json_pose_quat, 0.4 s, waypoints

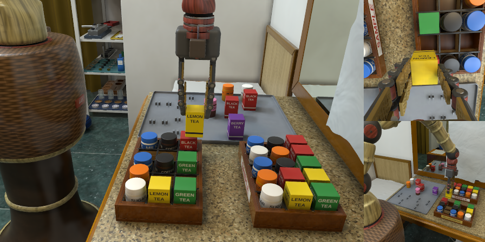R 596 -216 166, 0 1 -100, -100 -9 0, 41. Base. Camera 658 -889 459, -12 89 -44, 99 15 2
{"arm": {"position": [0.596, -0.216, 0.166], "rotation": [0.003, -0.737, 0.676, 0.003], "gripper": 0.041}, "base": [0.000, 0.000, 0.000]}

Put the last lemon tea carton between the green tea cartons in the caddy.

{"arm": {"position": [0.594, -0.340, 0.154], "rotation": [0.000, -0.740, 0.673, 0.001], "gripper": 0.040}}
